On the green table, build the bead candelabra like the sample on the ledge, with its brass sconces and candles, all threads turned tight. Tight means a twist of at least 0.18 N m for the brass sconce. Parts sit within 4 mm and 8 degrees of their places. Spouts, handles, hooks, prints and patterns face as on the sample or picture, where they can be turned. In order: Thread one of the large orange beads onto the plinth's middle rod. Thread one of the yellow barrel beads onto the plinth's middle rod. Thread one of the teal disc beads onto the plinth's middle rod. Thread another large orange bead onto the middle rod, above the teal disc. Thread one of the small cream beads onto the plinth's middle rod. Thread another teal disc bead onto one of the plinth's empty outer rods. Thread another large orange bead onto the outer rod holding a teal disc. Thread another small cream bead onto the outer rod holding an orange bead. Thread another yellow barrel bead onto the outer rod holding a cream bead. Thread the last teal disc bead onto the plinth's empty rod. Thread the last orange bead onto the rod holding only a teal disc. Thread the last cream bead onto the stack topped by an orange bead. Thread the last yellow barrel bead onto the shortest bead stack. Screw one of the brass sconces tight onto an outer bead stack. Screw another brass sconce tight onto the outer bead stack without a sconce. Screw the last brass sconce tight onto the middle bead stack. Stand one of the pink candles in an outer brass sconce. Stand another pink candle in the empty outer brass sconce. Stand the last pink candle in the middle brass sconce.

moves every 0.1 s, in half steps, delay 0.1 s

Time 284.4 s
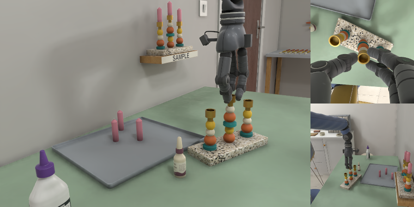C515 R550543424500600500573500568016t500480676i515519677m485518678e638424477

R501496498502594500500e503510505
R500498498502594500500
R502498500500596500500e505510505
R502496500500596500500
R501496498502594500500
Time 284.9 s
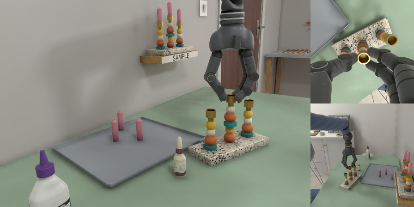C515 R550543424500600500600500495016t500480677i515519678m485518678e639425478

R501498498502596500500e503510503
R501498498502596500500
R501496498500594500500e507510504
R502498500500596500500
R503498497500594500500e505510505
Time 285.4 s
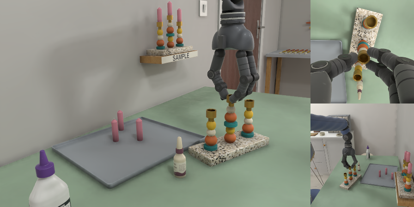C515 R551543425500600500558500419016t500480677i515519678m485518678e639427478

R503496497502594500500
R501496498502594500500
R501498498500596500500e507512504
R503496497500596500500
R503496495500596500500e505508503
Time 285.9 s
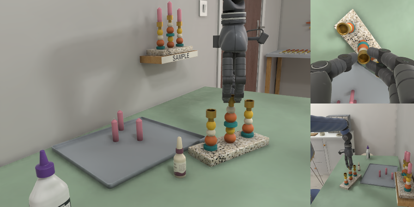C515 R551543425500600500474500403016t500480677i515519678m485518678e640429479

R501498496500596500500
R501496496502594500500
R501496498502594500500e503508503
R501498496500596500500
R501496496500596500500t500506498m500498499e505508503
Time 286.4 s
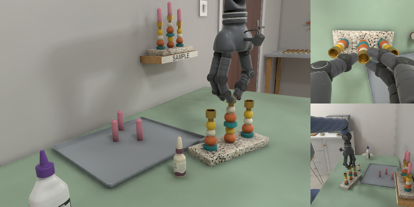C515 R552543424500600500405500468016t500480677i515519678m485518678e640431480

R501496496500592500500
R501496496500584500500e505506503
R501498496500568500500
R501496498500538500500
R501496498
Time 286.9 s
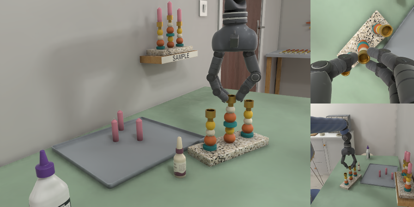C515 R552543424500600500409500541016t500481677i515519678m485519678e640432480

hold
hold
R501496498502498500500t500504498i500497499
R501496498500492500500t500501500i500499500m500499500
R500496498500482500500t500499500i500501500m500501500
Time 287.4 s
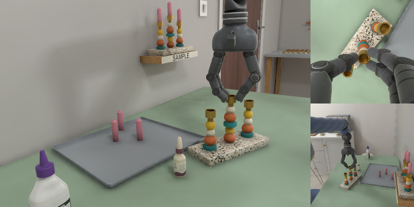C515 R552543424500600500409500540016t500481677i515519678m485519678e640432480

R498496500500468500500t500498500i500502500m500503500
R498498499500442500500t500496500i500504500m500504500e502498500
R500498500500418500500t500495500i500505500m500505500
R500496500500406500500t500493500i500505500m500505500e504498501
R500498500500404500500t500495500
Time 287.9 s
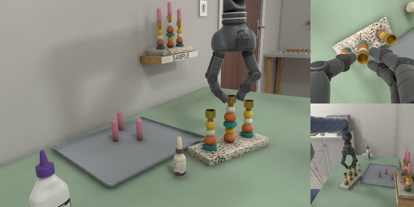C515 R551543424500600500400500492026t500475677i515524678m485523678e640431480

R500498498500404500500t500498500e504496501
R501498498500404500500
R500496498500404500500e504496501
R500496500498402500500
R500496498498404500500e504500501
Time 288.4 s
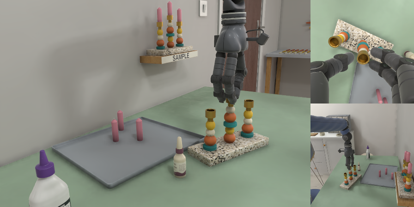C515 R551543424500600500445500417031t500472677i515526678m485526678e640429479

R500498498500404500500
R500496498500404502500e499496496
R500498498500404502500
R499496496500406500500e500498500
R499498496500404500500
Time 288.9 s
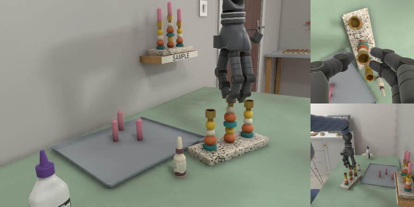C515 R551543425500600500531500405031t500472677i515526678m485526678e640428479

R499498496500404500500e500494498
R499498496500406500500
R499496496498406500500e504496499
R501496498498404500500
R501496498500402502500e504498499
